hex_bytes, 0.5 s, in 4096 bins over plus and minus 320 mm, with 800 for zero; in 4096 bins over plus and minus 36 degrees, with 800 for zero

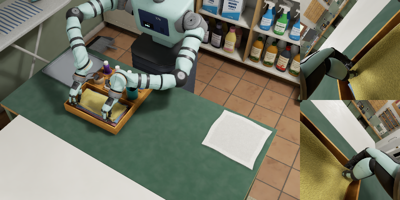R -387 1276 1142, -3 100 -5, -52 -6 -85, 7, tips 13 30 105, 18 48 106, 3 51 106. L -224 1276 1044, -3 100 -5, 52 5 86, 8, tips 13 -30 105, 18 -49 107, 4 -52 106. Base. Camera 1333, -1 74 67, 100 2 0

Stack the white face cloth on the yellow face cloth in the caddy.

8058407E36848038015FF7FF7C27FD7FC8457F88018317FD8017C17E097F7F680061180083C8018007CD7F68017CF800800800800
